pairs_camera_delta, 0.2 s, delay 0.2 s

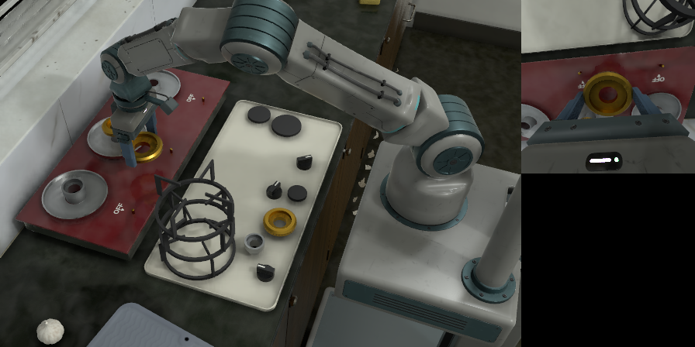R -252 -59 1314, 0 67 74, -33 70 -63, 87. Camera 1067, 1 -67 -74

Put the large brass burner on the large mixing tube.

position x=-101 y=+39 z=-49 rotation rx=+0.0 ry=-0.7 rz=+0.0 grip=-10
